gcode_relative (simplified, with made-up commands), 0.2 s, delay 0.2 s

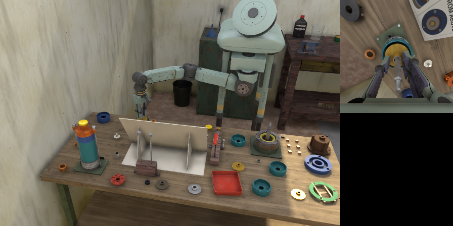R 446 -611 140, 0 0 -100, 87 -50 0, 31. Base. Camera 1956 -101 1142, -83 -18 -53, -21 98 0

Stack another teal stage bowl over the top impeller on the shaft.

G91 G1 X-0.3 Y-1.0 Z40.9
